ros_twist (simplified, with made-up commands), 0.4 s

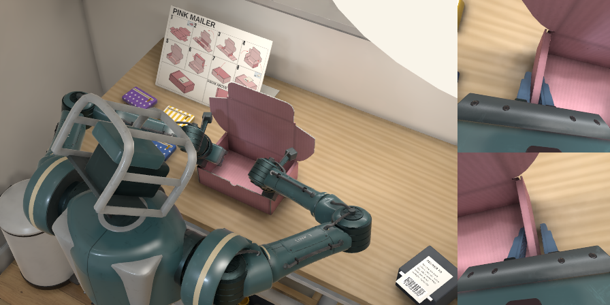R 517 -112 781, 51 -1 -86, 0 -100 1, 26. L 525 113 781, 51 0 -86, 0 -100 0, 12. Base. Camera -612 -713 2340, 56 38 -74, 52 -85 -5

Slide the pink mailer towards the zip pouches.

right_twist: {linear: {x: -0.003, y: 0.000, z: 0.021}, angular: {x: -0.02, y: 0.05, z: 0.00}}
right_gripper: {position: 0.042}
left_twist: {linear: {x: -0.005, y: 0.000, z: 0.019}, angular: {x: 0.00, y: 0.02, z: 0.00}}
left_gripper: {position: 0.041}
cmd_vel: {linear: {x: 0.000, y: 0.000}, angular: {z: 0.000}}
